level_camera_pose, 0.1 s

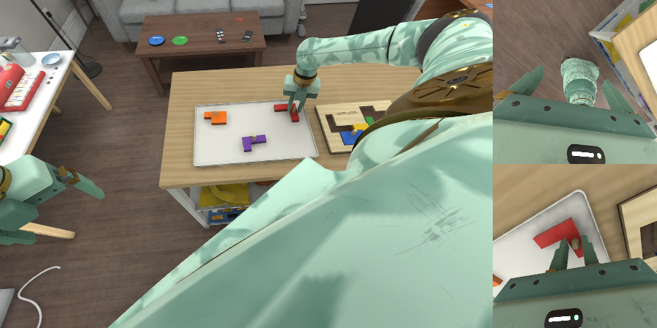R 179 555 529, -1 100 -1, 99 0 -15, 26. L -323 353 87, 0 100 0, 75 0 66, 110. Head -41 62. Camera 589, 0 88 47, 100 0 0
R545639382499600499599500485026 L419588272500600500575500566110 E500500

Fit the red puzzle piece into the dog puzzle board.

R545640382500600500599500485026
